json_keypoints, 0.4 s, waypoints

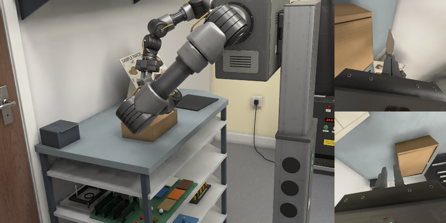R 610 -169 160, 1 46 -89, -100 1 -1, 18. L 532 26 170, 83 -38 -40, 43 -2 90, 0. Base. Camera -297 1376 628, 43 -84 -32, -90 -44 -5
{"right": {"points": [609.1, -224.0, 267.0, 629.5, -169.2, 160.5, 591.4, -168.7, 160.3]}, "left": {"points": [432.2, 71.9, 217.9, 536.6, 26.1, 179.1, 528.1, 26.4, 160.9]}, "base": [0.0, 0.0, 0.000]}

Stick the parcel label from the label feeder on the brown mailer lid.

{"right": {"points": [608.9, -224.1, 267.1, 629.3, -169.3, 160.6, 591.2, -168.8, 160.4]}, "left": {"points": [377.1, 2.4, 207.6, 482.5, -41.2, 168.8, 474.0, -40.9, 150.7]}, "base": [-0.1, 0.0, 0.000]}
